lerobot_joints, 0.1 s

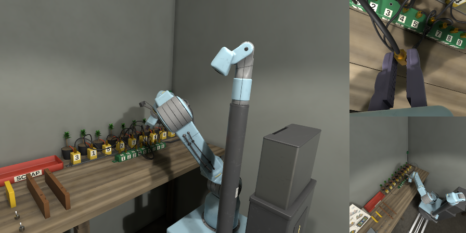R joints -80 40 -111 115 48 69 74, 513 55 197, 60 4 -80, 49 -81 33, 13. Torso joints 327. Base. Camera -342 725 510, 68 -69 -23, -70 -71 5
{"j1.pos": -80.5, "j2.pos": 40.4, "j3.pos": -110.9, "j4.pos": 114.7, "j5.pos": 47.6, "j6.pos": 69.5, "j7.pos": 73.6, "grip.pos": 18, "t1.pos": 326.7, "forward.pos": 0.0, "left.pos": 0.0, "turn_left.pos": 0.0}

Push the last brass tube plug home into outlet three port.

{"j1.pos": -77.4, "j2.pos": 40.4, "j3.pos": -105.7, "j4.pos": 112.9, "j5.pos": 59.1, "j6.pos": 67.8, "j7.pos": 74.0, "grip.pos": 0, "t1.pos": 326.7, "forward.pos": 0.0, "left.pos": 0.1, "turn_left.pos": 0.0}
